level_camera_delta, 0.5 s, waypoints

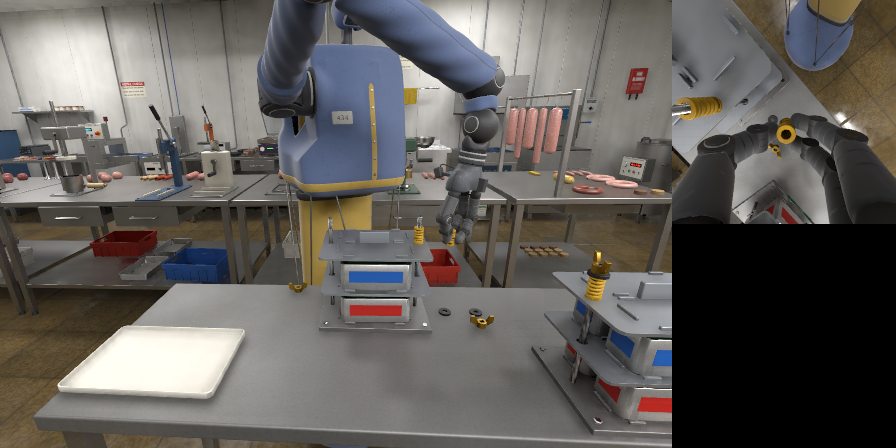R 282 296 792, -17 99 1, 75 12 65, 10, tips 0 -18 176, 15 17 178, -15 12 178. Base. Camera 485, -1 31 95, 100 2 0

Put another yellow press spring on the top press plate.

R404387491501498499490t500507497i500493498m500495498 B500500500
